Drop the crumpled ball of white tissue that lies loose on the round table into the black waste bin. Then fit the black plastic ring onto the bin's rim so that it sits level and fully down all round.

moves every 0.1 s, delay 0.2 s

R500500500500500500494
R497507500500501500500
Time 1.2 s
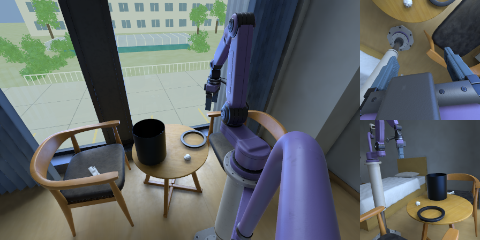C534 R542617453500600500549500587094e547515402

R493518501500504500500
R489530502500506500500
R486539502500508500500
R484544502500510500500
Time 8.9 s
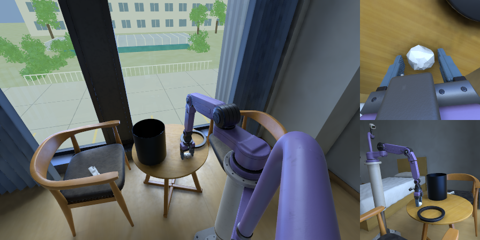C534 R511727460500600500592500540069e516604446

R500500500500500500490
R500500500500500500490
R500499500500500500490
R500493500500500500490
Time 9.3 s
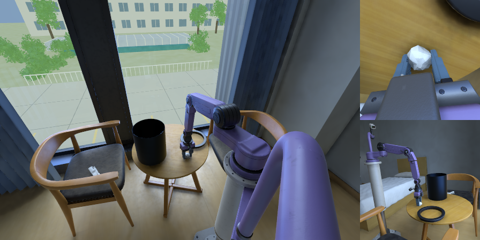C534 R511727460500600500592500540040e516604446

R500483500500500500490
R500472500500500500490
R500464500500500500490
R500463500
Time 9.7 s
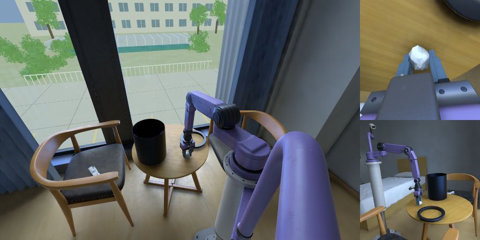C534 R511723460500600500592500540035e516600447

R500466500
R500478500
R500492500500500500490
hold
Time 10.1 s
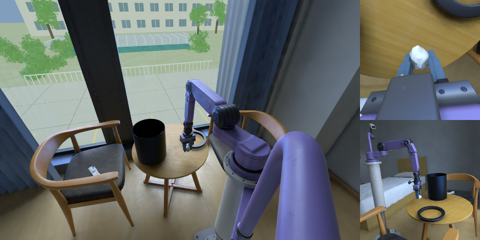C534 R511708460500600500592500540033e515585448

hold
R500500500
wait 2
R496486500500499500500
R491470501500497500500
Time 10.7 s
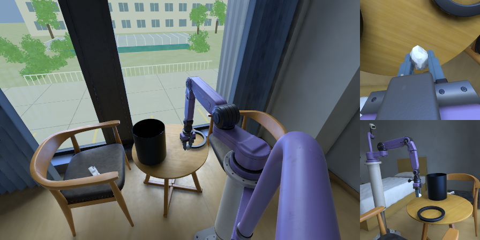C534 R511706460500600500592500540031e515582448

R487458502499496500500
R485452502499496500500
R484449502500496500500
R482449502500495500500
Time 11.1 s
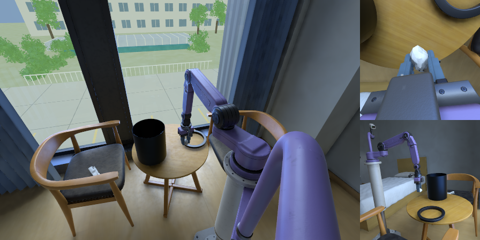C534 R507691461500600500590500544031e514572445

R479450502500495500500
R475453503500495500500
R468457504499495500500
R462462505499495500500
